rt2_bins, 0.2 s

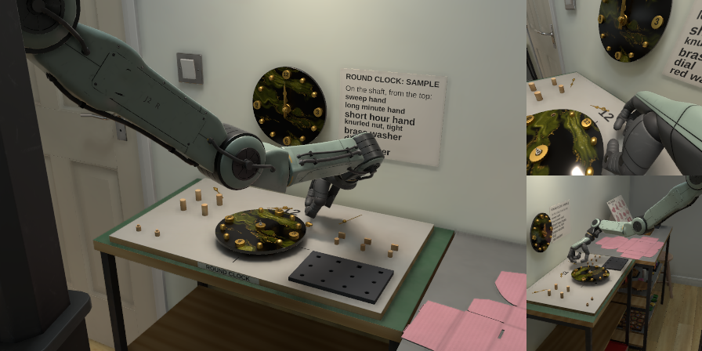R 672 -272 909, -6 44 -90, 99 14 0, 9, tips 22 36 129, 24 77 131, 8 52 89, -13 48 80. Base. Camera -572 -467 1517, 90 22 -38, 23 -97 -2

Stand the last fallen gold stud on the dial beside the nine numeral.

0 130 126 124 131 128 136 234 128 128 128 128 128 128 128 128 128 128 128 128 128 128 128
